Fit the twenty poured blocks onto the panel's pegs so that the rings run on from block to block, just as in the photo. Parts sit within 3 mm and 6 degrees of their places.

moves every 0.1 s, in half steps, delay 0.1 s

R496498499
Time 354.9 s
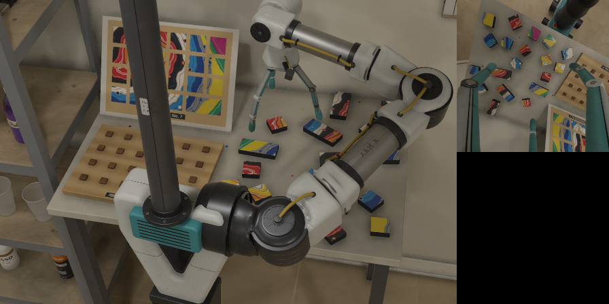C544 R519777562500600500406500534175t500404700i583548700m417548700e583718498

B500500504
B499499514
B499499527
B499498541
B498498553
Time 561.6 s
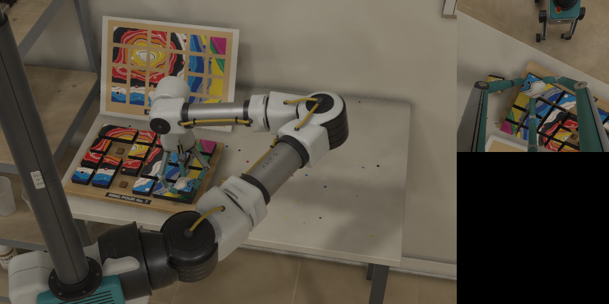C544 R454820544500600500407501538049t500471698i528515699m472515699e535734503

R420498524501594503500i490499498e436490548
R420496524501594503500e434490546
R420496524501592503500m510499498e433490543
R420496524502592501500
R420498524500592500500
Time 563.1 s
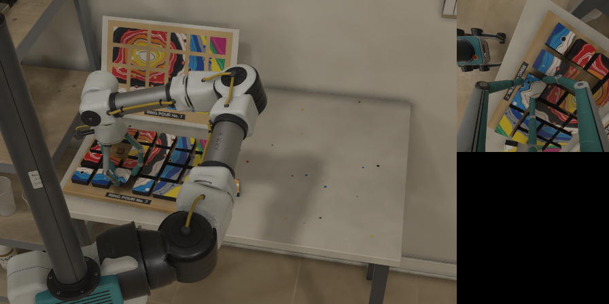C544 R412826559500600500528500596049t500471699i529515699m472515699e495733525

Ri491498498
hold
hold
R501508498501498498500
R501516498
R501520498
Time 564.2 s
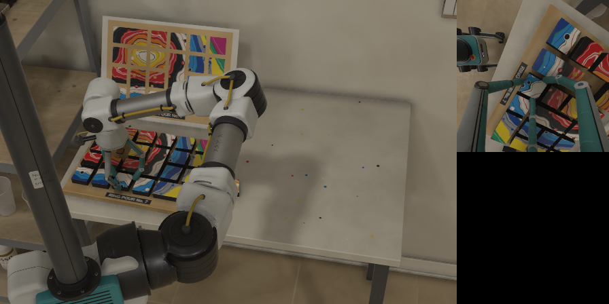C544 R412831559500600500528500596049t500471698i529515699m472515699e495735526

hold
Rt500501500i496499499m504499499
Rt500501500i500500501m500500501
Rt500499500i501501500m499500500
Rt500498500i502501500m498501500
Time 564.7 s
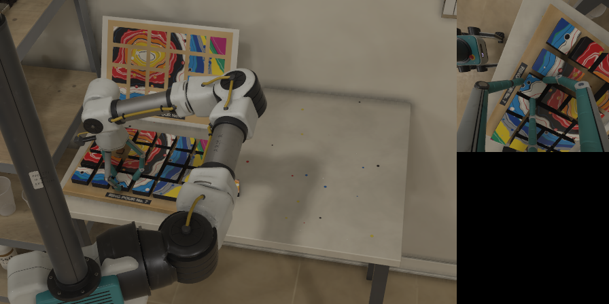C544 R412831559500600501528499596050t500471698i529515699m472515699e495735526

Ri502501500m498501500
Rt500498500
R501490498t500494500i506504501m494504501e503494499
R501468498t500492501i509506501m491505501e503482497
R516448497t500493501i510507501m490506501e518470491
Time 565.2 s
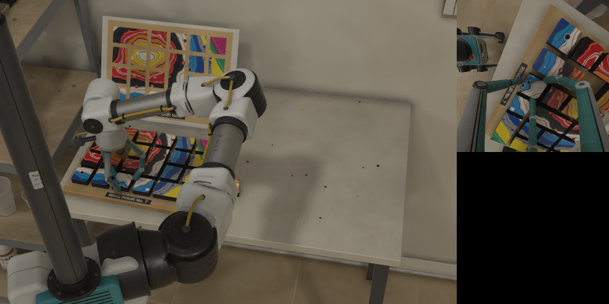C544 R412831559500600500528500596053t500467698i529516699m472516699e494735526

R539438496500498500500i508505501m491505501
R574446493500494500500i499500500m499501500
R608460491500490500500t500499500i496498500m502499500
R632476489498486499500m503498500
R643486488498484499500m502499500e621504441
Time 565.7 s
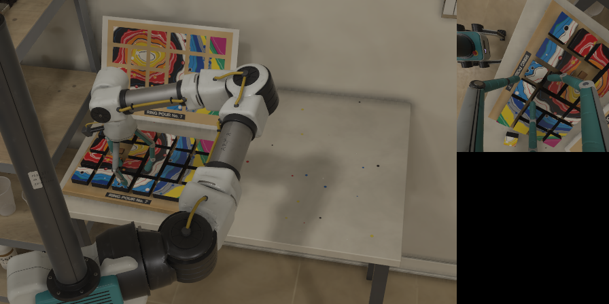C544 R421822559500600501526499597071t500460699i537521700m463521700e504730522

R647492487498482499500e618510436
R649496488500482500500m501500500e614510428
R649496488500482500500
R649498488501482498500
R649500488499482497500
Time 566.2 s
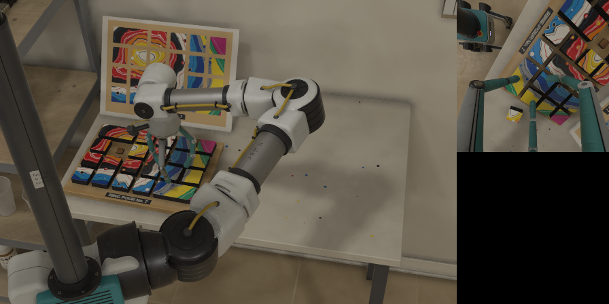C544 R452820557499600500513500599068t500460699i535520700m465520700e531733506

R647502487499484497500
R641510487501486498500
R624522488501490498500
R594534491
R557546493e524516472
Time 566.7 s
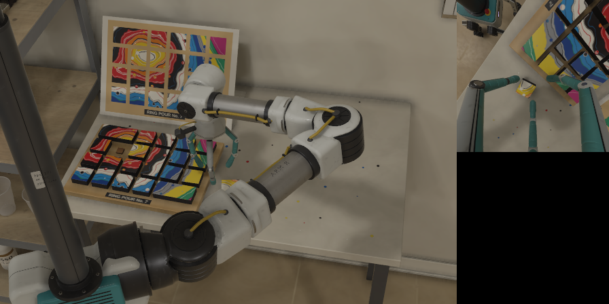C544 R479823555500600500504500600068t500460699i535520700m465520700e546738491

R527542496
R509528497500498500500
hold
hold
hold
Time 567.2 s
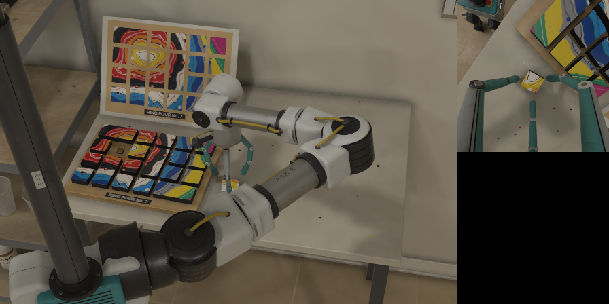C544 R485829555500600500502500600068t500460699i535520700m465520700e547739489

hold
R496516499
R496534499500502500500
R497542497
R499538497t500503500i497498500m503498500
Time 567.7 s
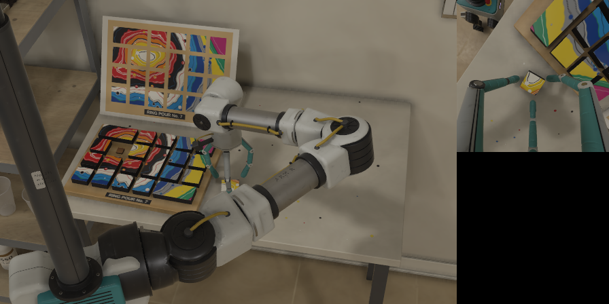C544 R484832555500600500502500600068t500460699i535520700m465520700e547740490

R499524497t500508500i493496500m507496500
Rt500502500i499499500m501499500
Rt500505499i493496498m507496498
Rt500502500i498499500m502499500
Rt500504500i496498500m504498500
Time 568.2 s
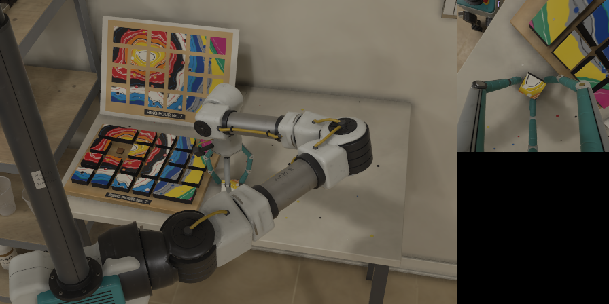C544 R484836555500600500503500600055t500466699i529517699m471517699e547741490

Rt500504501i501501501m499501501
Rt500501500i498499500m502499500
Rt500504499i493496498m507496498
Rt500505498i490495497m510495497
R499494497t500507499i490495498m510495498
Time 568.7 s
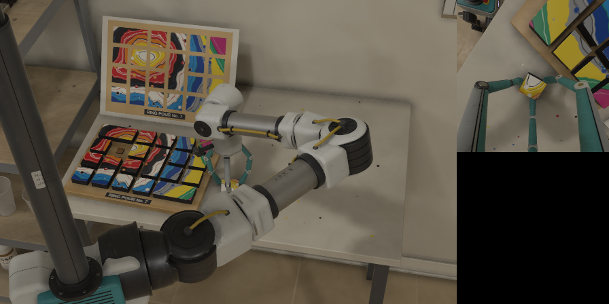C544 R484836555500600500503500600050t500471699i529515699m472515699e547741490

R499472497t500505499m510496498
R496448499i489497498m511497498
R484424505500492500500i489497498
R467414512500482500500
R441424525501458498500e464468541
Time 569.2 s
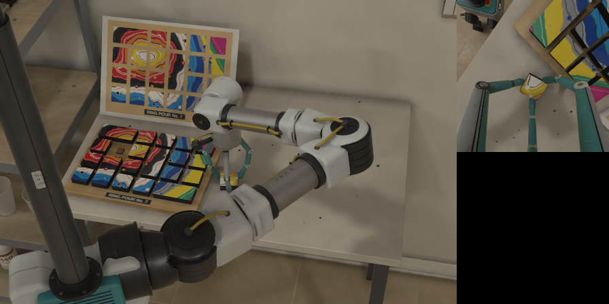C544 R483828555499600500500500600048t500473698i528515699m472515699e546739490

R421442535501438498500i489498498e447466558
R412464538501420498500m511498498e438468566
R414482537500412500500
R419490536500408500500t500502500
R422494533500406500500
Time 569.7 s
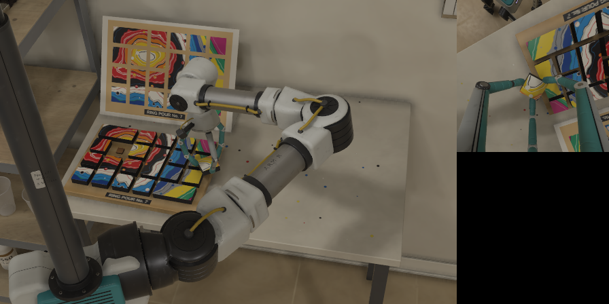C544 R468821563500600500453500588048t500473698i528515699m472515699e536734502

R422496533500406500500
R424498534500406500500i489498498e437496551
R424498534500406500500e438494549
R424496534502406501500m511498498e437492545
R424496532502406501500
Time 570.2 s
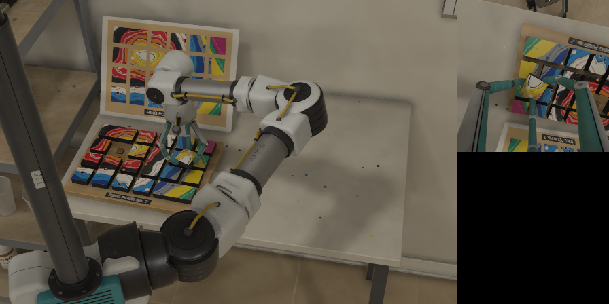C544 R455821569500600500413501549048t500473699i528515699m472515699e526733510

R424496532502406501500t500501499
R424498534502406501500
R424498534500406500500t500501500
R424498534500406500500e424506538
R424496532500406500500i489499498m511499498e423504536
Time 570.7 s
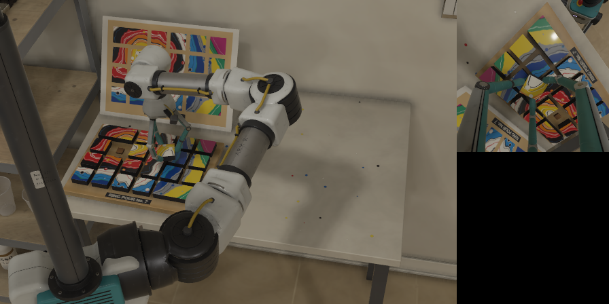C544 R441820576500600500401500489048t500473698i528515699m472515699e513733518

R424498532502406501500t500501500e424508534
R424496532502406501500e422510531
R424498534502406501500e424514528
R421496535502406501500e418510526
R414500537502406501500
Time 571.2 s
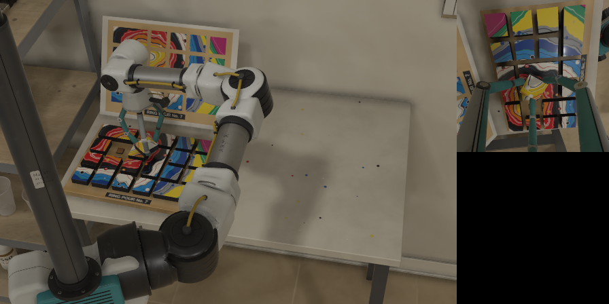C544 R426820583500600500426500433048t500473699i528516699m472515699e498734524

R407502541502410501500
R404508542502426501500
R410518538502448501500
R434528527502470501500
R460536514
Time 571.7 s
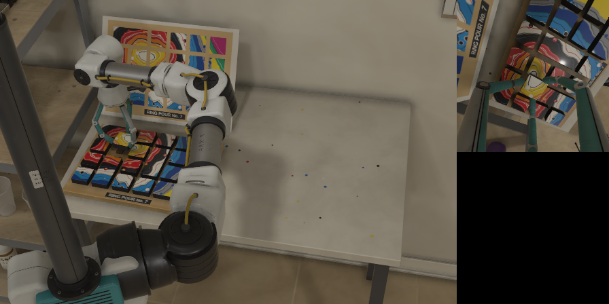C544 R408823592500600500469500405048t500473699i528516699m472515699e476739529

R483528507
R494516500
hold
hold
R499498497
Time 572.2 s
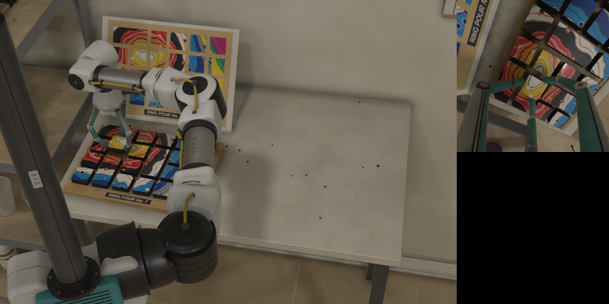C544 R406827593500600500471500404048t500473699i528516699m472515699e473741530

hold
R499500497
R499506497
R501516496
R501520496
R501518496
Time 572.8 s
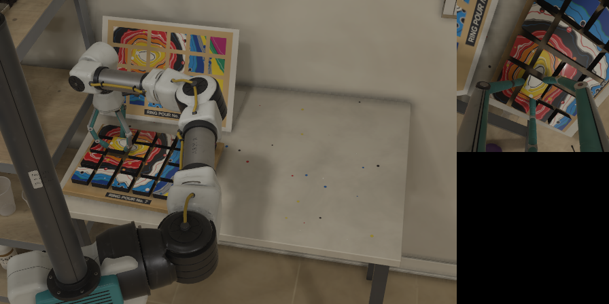C544 R406829593499600500471500404048t500473699i528516699m472515699e473742530

R499514496e491504501
Re487502500
hold
hold
R499502497
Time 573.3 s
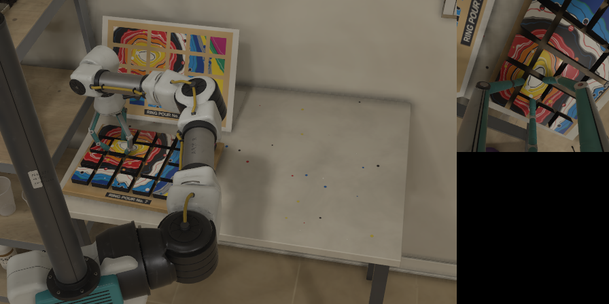C544 R406831593499600500471500404048t500473699i528516699m472516699e473742530

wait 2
Ri494499499m506499499
Rt500499500i499500500m499500500
R499502497499500497500i501500500
Rt500498500i502501500m499501500
Rt500497500m498501500
Rt500496500i503502500m497502500
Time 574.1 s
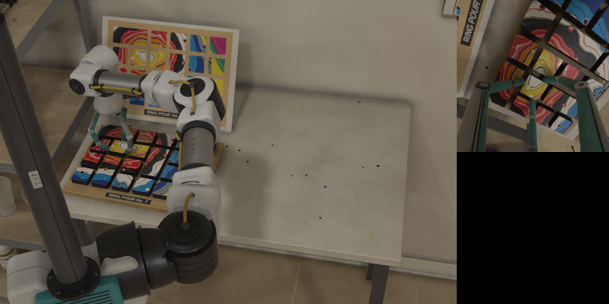C544 R406831593500600500471500404050t500472699i529516699m471516699e472742530

hold
Rt500496501m496503501
Rt500495501i503503501m495503501
Ri504503501
R501490498t500494501m494504501
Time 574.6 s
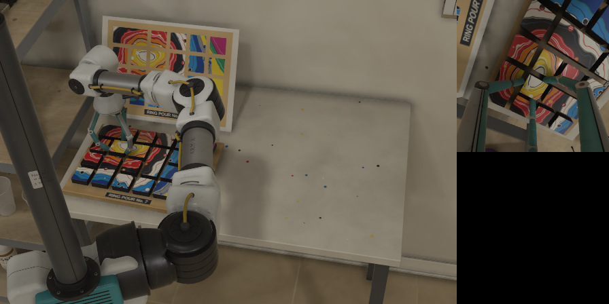C544 R406831593500600500471500404051t500471698i529516699m471516698e472742530

R501470498
R500440494t500494501i505503501m494504502
R501408490i502501501m497501501
R501386479i498499500m503498500
R500374468i496498500m505497500e524438491
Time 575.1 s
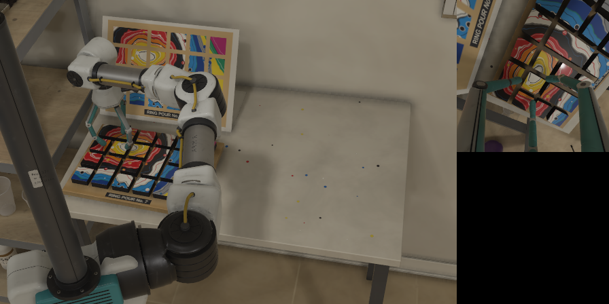C544 R406820592500600500471500404062t500465699i533519700m466519700e474737529

R501370458e529432488
R504370449m502499500e532432485
R504370442e530434485
R505372441e529434482
R505374441
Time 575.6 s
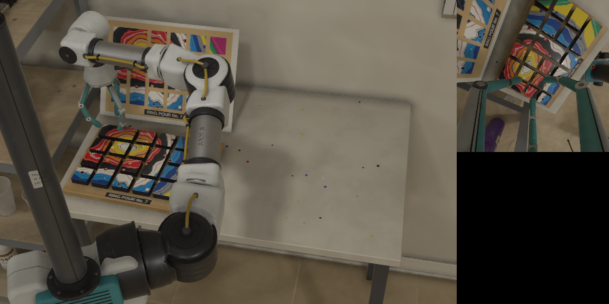C544 R407798584500600500471500404057t500465699i530517700m470517700e479726527

R504382442
R504396449
R503416459
R501440471
hold
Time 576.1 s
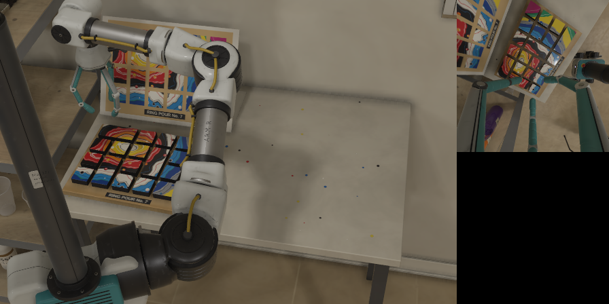C544 R408778575500600500471500404057t500465699i530517700m470517700e484716524

R499482491
hold
hold
hold
hold
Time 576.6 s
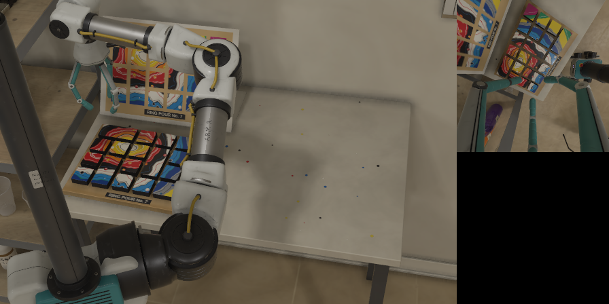C544 R408775574500600500471500404057t500465699i530517700m470517700e484714523

hold
hold
hold
hold
hold
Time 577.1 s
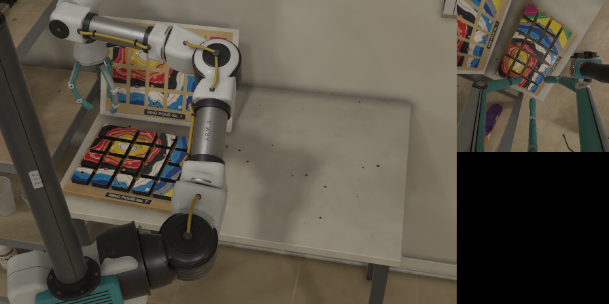C544 R408775574500600500471500404057t500465699i530517700m470517700e484714523

done
